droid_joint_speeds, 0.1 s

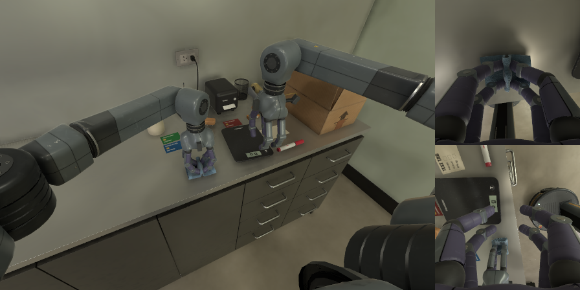R joints 117 88 -114 104 -88 93 29, 511 -433 143, 0 0 -100, -97 22 0, 48, tips 22 -34 175, 22 33 176, -22 34 176, -22 -34 176. L joints 86 -8 -98 50 -87 81 -47, 601 -226 26, 0 -1 -100, -27 -96 1, 5, tips 22 11 176, 22 -14 176, -22 -11 177, -22 13 176. Torso joints 616. Camera 123 -41 594, 65 -35 -67, -48 -88 0

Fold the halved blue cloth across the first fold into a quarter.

[0.00, 0.00, 0.00, 0.00, 0.00, 0.00, 0.00, 0.69, 0.000, 0.000, 0.000, 0.000, 0.000, 0.000, 0.000, 0.000, 0.000, 0.000, 0.000, 0.000, -0.07, 0.35, 0.27, 0.29, 0.20, -0.18, -0.12, 1.00, 0.000, 0.000, 0.000, 0.000, 0.000, 0.000, 0.000, 0.000, 0.000, 0.000, 0.000, 0.000, 0.000]
